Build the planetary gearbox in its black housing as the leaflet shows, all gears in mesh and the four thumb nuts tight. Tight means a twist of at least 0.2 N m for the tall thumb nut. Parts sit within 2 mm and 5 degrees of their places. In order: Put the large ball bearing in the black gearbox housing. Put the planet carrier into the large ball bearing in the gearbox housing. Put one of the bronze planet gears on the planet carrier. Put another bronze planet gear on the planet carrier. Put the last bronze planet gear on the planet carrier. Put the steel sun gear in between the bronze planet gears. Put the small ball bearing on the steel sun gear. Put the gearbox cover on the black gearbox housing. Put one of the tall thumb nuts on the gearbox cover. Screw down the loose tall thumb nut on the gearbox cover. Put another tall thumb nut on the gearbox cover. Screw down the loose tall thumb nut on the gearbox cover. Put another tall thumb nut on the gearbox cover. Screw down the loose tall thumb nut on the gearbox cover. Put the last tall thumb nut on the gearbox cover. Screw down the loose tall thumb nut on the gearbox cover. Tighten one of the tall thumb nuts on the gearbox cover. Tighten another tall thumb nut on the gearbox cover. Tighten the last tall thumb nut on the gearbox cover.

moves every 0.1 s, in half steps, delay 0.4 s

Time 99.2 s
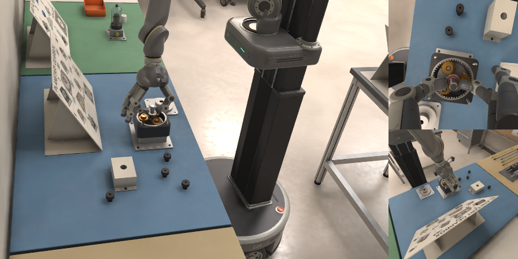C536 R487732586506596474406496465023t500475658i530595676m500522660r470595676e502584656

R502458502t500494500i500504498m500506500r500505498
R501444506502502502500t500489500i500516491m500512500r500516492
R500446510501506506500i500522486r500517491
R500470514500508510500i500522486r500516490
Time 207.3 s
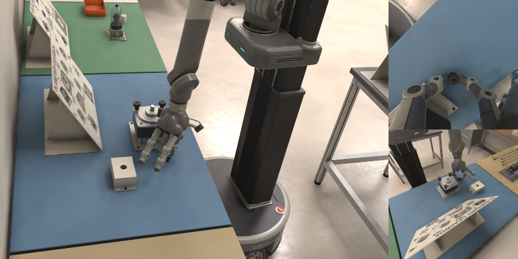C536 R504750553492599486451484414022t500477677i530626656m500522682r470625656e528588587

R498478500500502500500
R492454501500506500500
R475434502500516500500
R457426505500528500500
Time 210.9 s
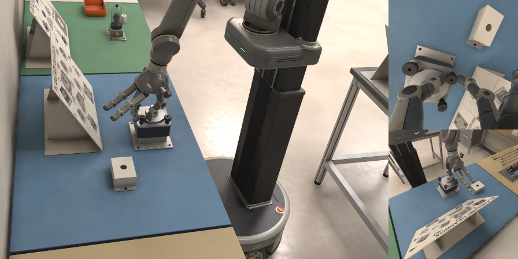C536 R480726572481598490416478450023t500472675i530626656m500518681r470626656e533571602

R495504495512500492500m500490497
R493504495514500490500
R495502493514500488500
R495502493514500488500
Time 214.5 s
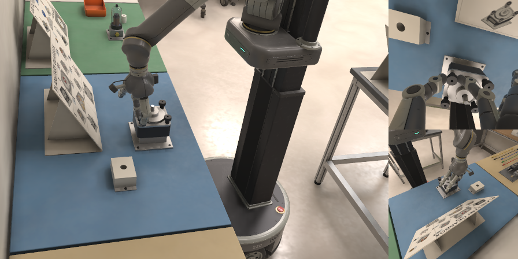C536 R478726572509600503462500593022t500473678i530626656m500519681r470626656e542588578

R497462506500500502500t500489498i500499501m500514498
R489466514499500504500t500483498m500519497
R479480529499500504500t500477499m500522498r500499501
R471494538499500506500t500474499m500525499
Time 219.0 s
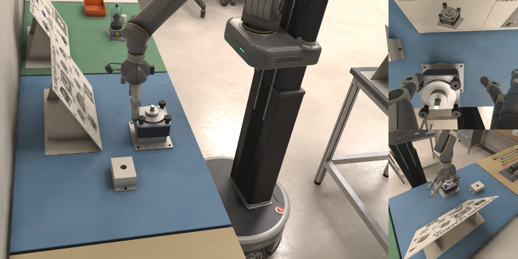C536 R470727593499600500484500599130t500421676i530625657m500575678r470625657e536584585

R523502484t500493498
R517502474t500490498
R507502469t500487497
R496502467t500484497
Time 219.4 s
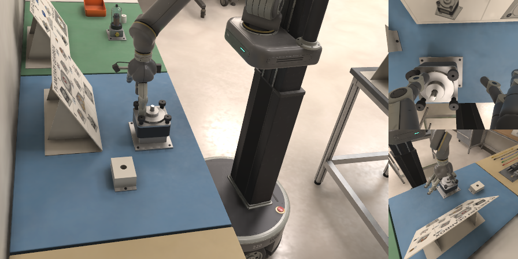C536 R476727595500600500483500598120t500432678i530625657m500575678r470625657e538581586

R484504465t500482496
R473504467t500479496
R464504475t500480495
R463502493t500490497
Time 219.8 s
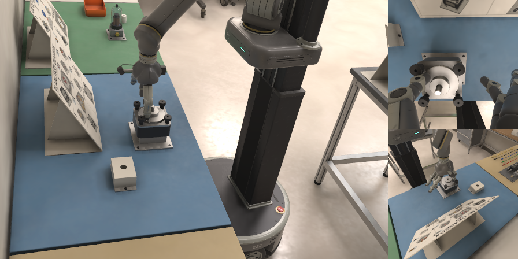C536 R480727592500600500481500598118t500434678i530625657m500575678r470625657e541581584

R473500503t500497499
R480498509t500501500
R481498513t500504501
R486498520t500506502
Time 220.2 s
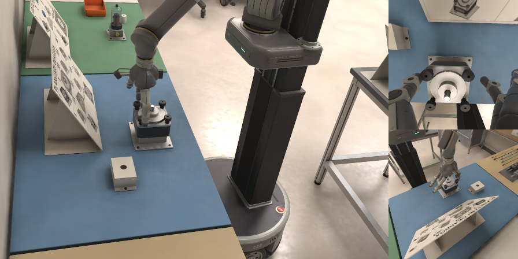C536 R477728586500600500479500598137t500415674i530625657m500575678r470625657e540583583

R496498526t500508503
R507498528t500510504
R516498527t500513504
R526498527t500516505
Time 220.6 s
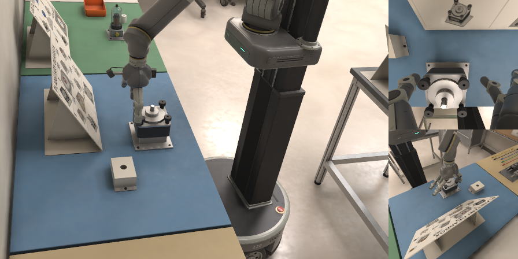C536 R471728588500600500481500598140t500412672i530625657m500575678r470625657e537585583

R535498522t500517504
R543500508t500512502
R541502495t500507501
R529500487t500501500
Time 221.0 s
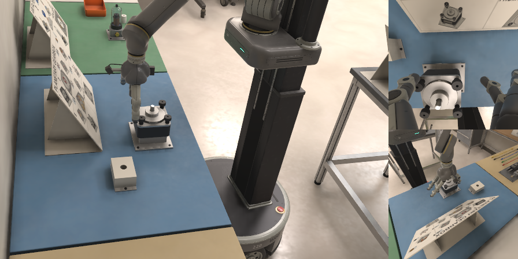C536 R470727592499600500484500599140t500412673i530625657m500575678r470625657e536584585

R522502481t500496499
R516502476t500493499
R509502469t500489498
R498504467t500486498
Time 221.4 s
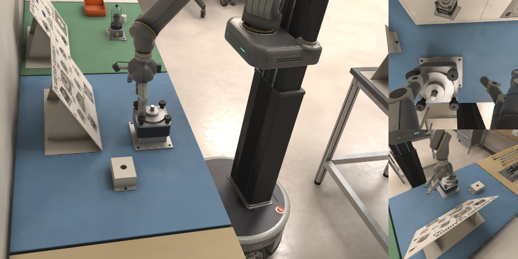C536 R476727595499600499484500599120t500432678i530625657m500575678r470625657e538581586

R486506465t500482497
R473506467t500478496
R463506469t500476495
R454502484t500481495
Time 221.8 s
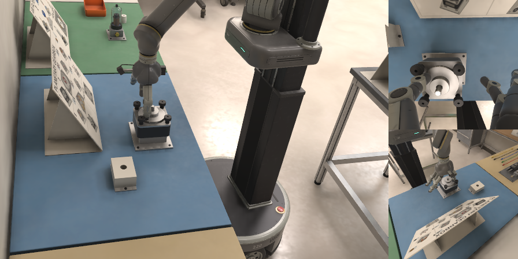C536 R480727592500600500481500598116t500436678i530625657m500575678r470625657e541581585

R467502504
R478498512t500497499
R484498511t500502501
R491500507t500505502
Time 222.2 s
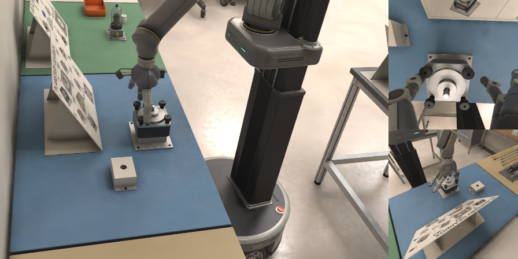C536 R478728586500600499478501597134t500418675i530625657m500575678r470625657e540583584

R495500503t500508503
Rt500509503
Rt500510503
R501500504t500511503
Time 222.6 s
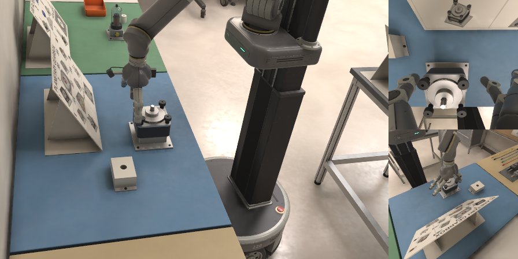C536 R471728588500600500481500598141t500410672i530625657m500575678r470625657e537585583

R500500514t500511503
R502498525t500512502
R509498530t500513502
R519498530t500513502
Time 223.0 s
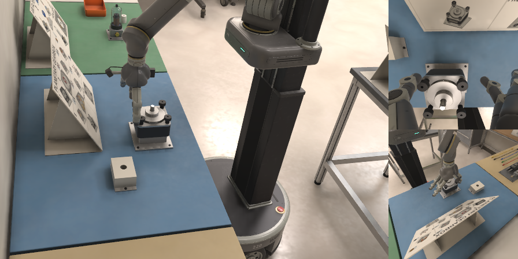C536 R471728588500600500482500598137t500415674i530625657m500575678r470625657e537585583

R529498519
R531498509
R526498501t500499500
R525500496t500496500
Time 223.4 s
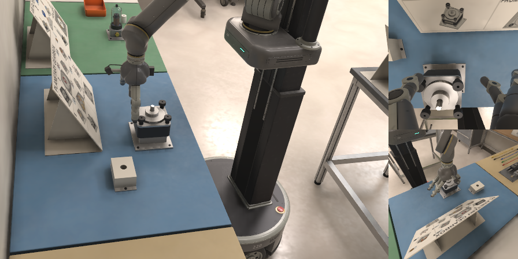C536 R470728592499600500484500599130t500422675i530625657m500575678r470625657e536584585

R524500490t500494500
R523500482t500493499
R517502474t500490498
R508504467t500488498
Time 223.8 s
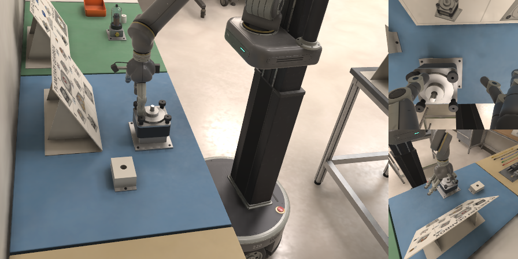C536 R475727595500600500482500598121t500431677i530625657m500575678r470625657e537581586

R494504466t500485497
R484506465t500483497
R473506469t500481496e501522480
R463502481t500485496
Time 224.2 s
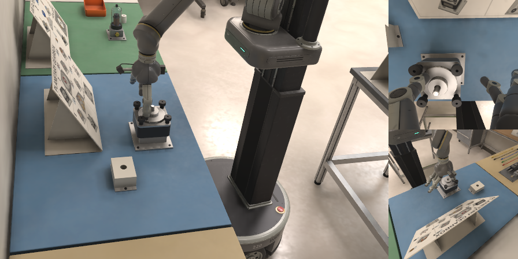C536 R480727593500600500481500598119t500433678i530625657m500575678r470625657e540580586

R468502496
R475500504t500499500
R480498509t500502501
R480498513t500505502
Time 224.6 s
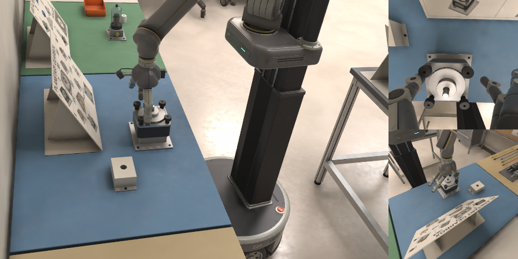C536 R479728587500600500479501598133t500418675i530625657m500575678r470625657e541583583

R486498522t500507502
R495496528t500509502
R507496528t500511503
R518496527t500514503
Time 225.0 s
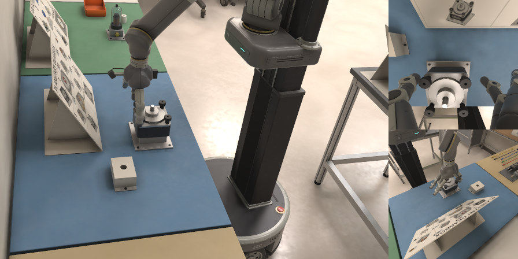C536 R473728587500600500481500598140t500412673i530625657m500575678r470625657e538585582

R528498525t500515503
R536498516t500513502
R541498507
R535492500
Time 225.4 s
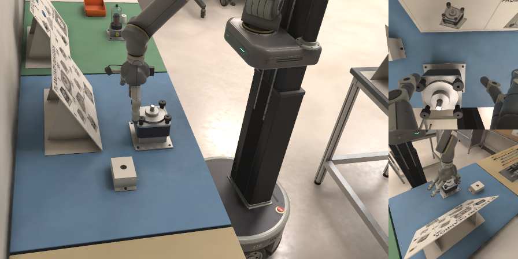C536 R470728591499600500483500599139t500413673i530625657m500575678r470625657e536585584

R529486499t500498500
R522480500t500496500
R514486500t500494500
Rt500494499
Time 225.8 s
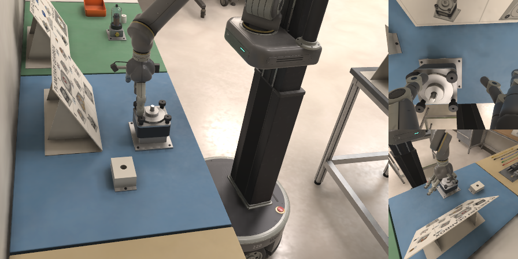C536 R476727595500600500483500599122t500430677i530625657m500575678r470625657e539580587

hold
hold
R502482500
R502468500
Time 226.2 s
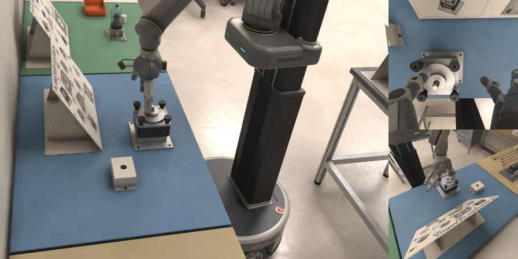C536 R480724595499600500481500598126t500426677i530625657m500575678r470625657e542577587

R500476500
R500492500
hold
hold
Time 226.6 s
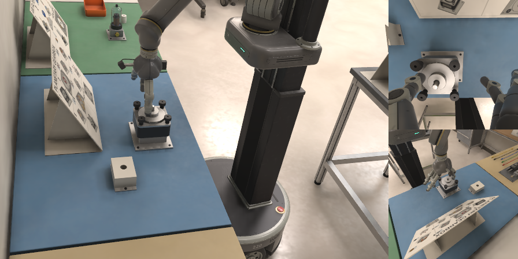C536 R480722595500600500481500598129t500423676i530625657m500575678r470625657e542576588

hold
Rt500497500m500503500
Rt500493501m500507500
Rt500490501m500512500
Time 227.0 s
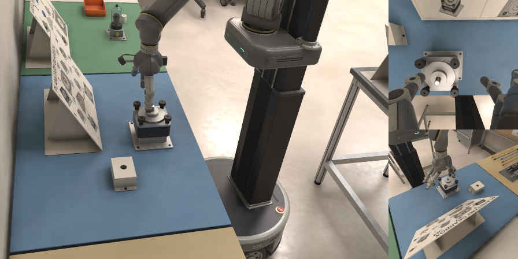C536 R480719595500600500481500598129t500422676i530625657m500575678r470625657e544575589

Rt500490501m500512500
Rt500494501
Rt500495499
Rt500497499
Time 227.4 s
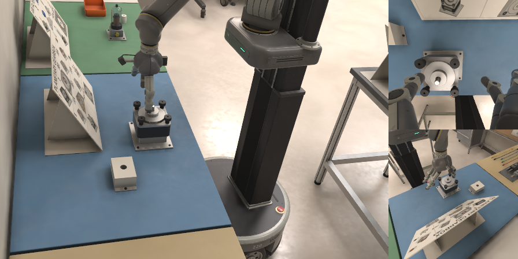C536 R480719595500600500481500598135t500420676i530625657m500578678r470625657e544575589

Rt500497499
R498500500500498500500t500503500m500496500
R490504500500484500500t500512500m500488500
R482508501500468500500
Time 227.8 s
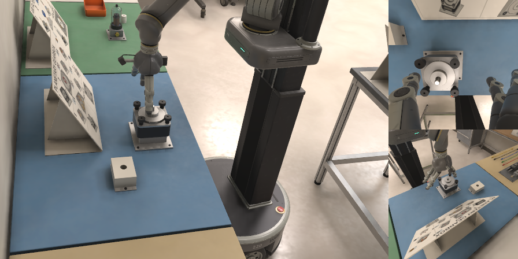C536 R480719595500600500481500598152t500410677i530625657m500590678r470625657e544575589

R474514499500458500500t500510499m500490499
R472518499500454500500t500508499m500490499
R476520498500458500500t500507500m500489500
R482524499500468500500t500506500m500488500
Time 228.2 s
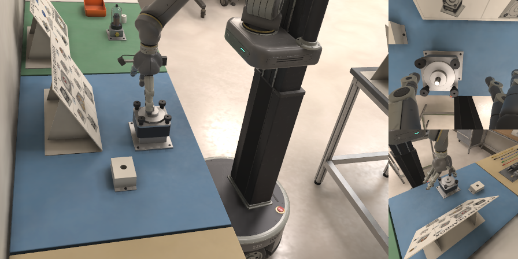C536 R479720595500600500473500596143t500415677i530625657m500582679r470625657e542575590

R490528500500484500500t500506500m500487500
R498530500t500507500m500488500
R502526502t500510500m500488500
Rt500512500m500488500
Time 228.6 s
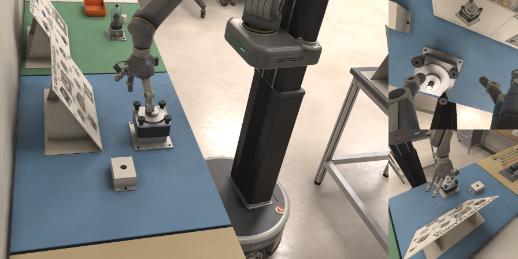C536 R474723595500600500446500584124t500424676i530625657m500571678r470625657e536577591

R506510511504498503500t500514500m500488497
R506504511t500514501m500488492
Rt500515501m500488486
Rt500516501m500488485
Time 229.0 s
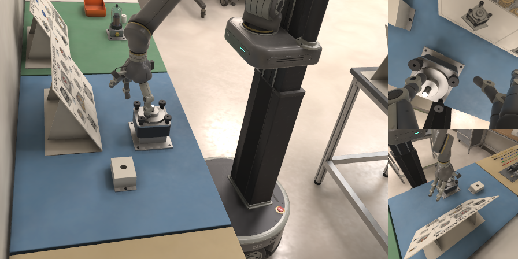C536 R472728593501600498441502581108t500426675i530625657m500557678r470625657e531580592

Rt500518501m500489489
Rt500519501m500489495
Rt500520501m500496499
Rm500495500
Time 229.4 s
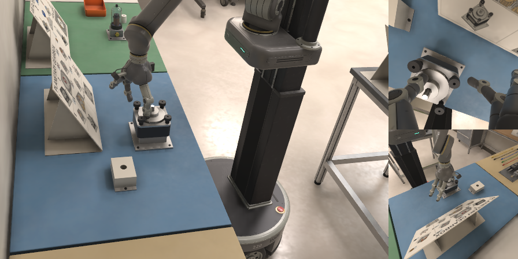C536 R472729593501600498441502581088t500429675i530625657m500541670r470625657e531580592

hold
hold
hold
Rt500516501
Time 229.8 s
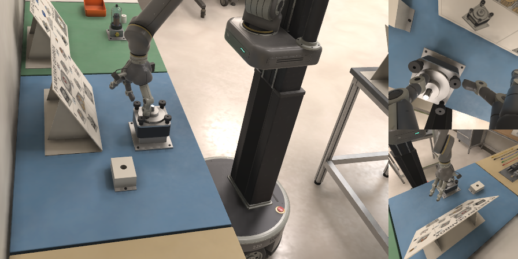C536 R472729592501600498442502581072t500433675i530625657m500528660r470625657e532580591

Rt500504501m500499500
Rt500510501i500497503m500494498r500498502
Rt500520501i500493506m500486494r500495505
Rt500531499i500493506m500480489r500491507
Rt500532499i500492506m500481490r500491507
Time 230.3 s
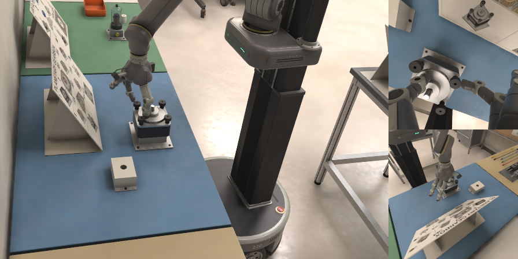C536 R472728592501600498442502581068t500434675i530625657m500526660r470625657e531580592

Ri500492506r500492506
Rt500525498i500492506m500490496r500492506
R507510516i500492505m500497501r500492505
R509512520510496504500t500511498i500492505m500497501r500492505
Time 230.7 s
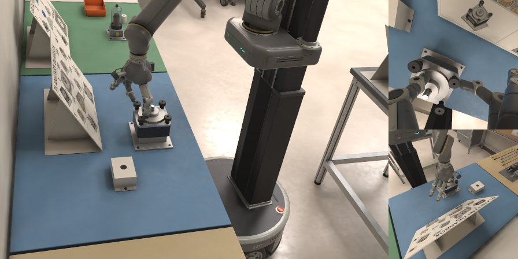C536 R472728593501600498442502581066t500432675i530620661m500522659r470620661e531580592

R507512516510500504500t500516493i500492505m500486498r500492505
R507510509506504501500t500516491i500492505m500483496r500492505
R503508505504506501500t500520484i500492504m500485496r500493504
R499504504502506502500t500519479m500488496
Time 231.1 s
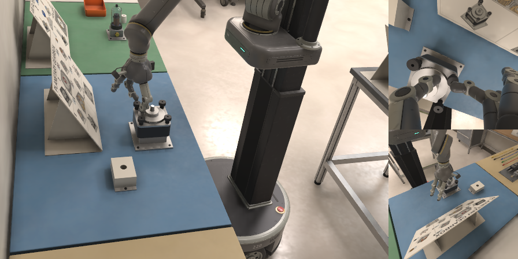C536 R472728594501600498441502581019t500462673i530611668m500504650r470610668e531580593

R499502508502508502500t500517482i500496502m500493499
R497498508502512502500t500515485i500496502m500495501r500498501
R495496505502518502500m500497503r500498501
R497496506500526502500t500516488m500498504r500498501
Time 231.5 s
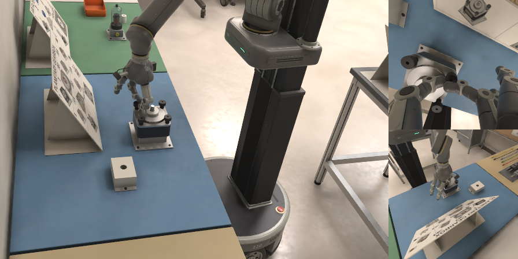C536 R474729596501600501443500582000t500474666i530601674m500489648r470601674e532581591

R495498505500530500500
R495498505500530500500r500499500
R495498505500532502500r500499500e511510482
R495498505500532502500r500499500
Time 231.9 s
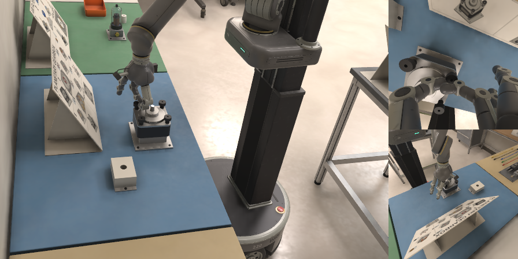C536 R474730596499600502450498586000t500474661i530596676m500485644r470598675e533581589

R495498505500532500500r500498501
R495498507500532500500
R495498507500532502500
R494498509500530502500r500499500
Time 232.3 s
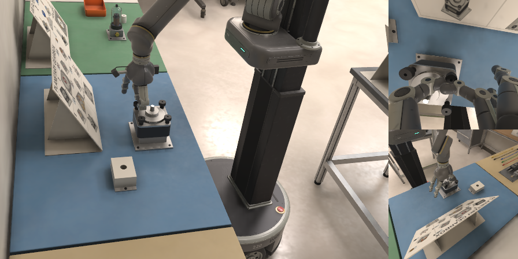C536 R474730596500600502470498595000t500473661i530595676m500485644r470597676e535583586

R496498510500532500500
R494498509500532500500
R496500510500532502500
R498500510500532502500
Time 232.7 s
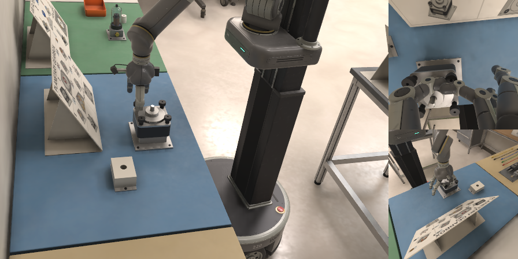C536 R474730595499600502492498600000t500473661i530595676m500485644r470595676e537585583

R498498510500532500500
R498498512500532500500
R498500512502532500500
R500500510502532500500
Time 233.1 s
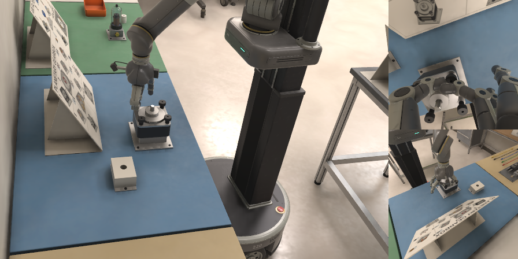C536 R474730595499600501515499599000t500473661i530595676m500485644r470594676e539587580

R500500510500522500500
hold
hold
hold
